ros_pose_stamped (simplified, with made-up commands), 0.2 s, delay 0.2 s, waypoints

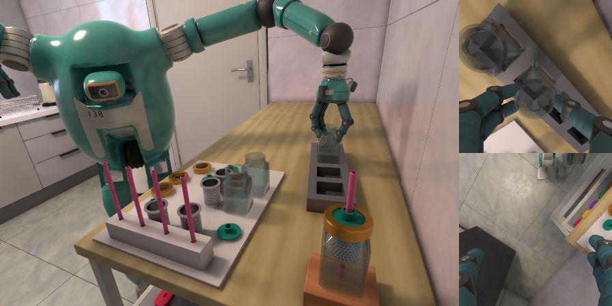R 395 -193 302, 0 0 -100, 0 100 0, 126, tips 0 -75 146, 12 74 147, -12 74 147. L 426 586 111, 1 0 -100, 98 19 1, 40, tips 0 29 145, 12 -28 147, -12 -28 147. Base. Camera 981 178 337, -90 20 -38, 25 96 -8
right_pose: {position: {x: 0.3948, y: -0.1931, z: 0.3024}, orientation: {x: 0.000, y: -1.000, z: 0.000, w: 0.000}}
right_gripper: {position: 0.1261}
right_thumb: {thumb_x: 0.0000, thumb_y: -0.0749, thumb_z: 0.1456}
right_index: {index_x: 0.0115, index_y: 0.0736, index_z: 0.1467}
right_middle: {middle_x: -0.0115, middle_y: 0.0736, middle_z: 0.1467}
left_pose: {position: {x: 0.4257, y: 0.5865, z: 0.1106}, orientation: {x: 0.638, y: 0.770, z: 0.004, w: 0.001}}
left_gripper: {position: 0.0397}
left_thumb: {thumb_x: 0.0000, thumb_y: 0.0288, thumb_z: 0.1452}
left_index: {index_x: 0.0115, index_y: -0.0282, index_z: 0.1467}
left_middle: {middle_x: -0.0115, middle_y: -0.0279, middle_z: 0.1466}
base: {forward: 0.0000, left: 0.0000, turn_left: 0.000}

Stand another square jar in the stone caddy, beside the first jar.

right_pose: {position: {x: 0.3943, y: -0.1926, z: 0.3020}, orientation: {x: 0.000, y: -1.000, z: -0.001, w: 0.000}}
left_pose: {position: {x: 0.4254, y: 0.5867, z: 0.1103}, orientation: {x: 0.635, y: 0.772, z: 0.001, w: 0.002}}
left_gripper: {position: 0.0409}
left_thumb: {thumb_x: 0.0000, thumb_y: 0.0305, thumb_z: 0.1452}
left_index: {index_x: 0.0115, index_y: -0.0297, index_z: 0.1467}
left_middle: {middle_x: -0.0115, middle_y: -0.0294, middle_z: 0.1466}
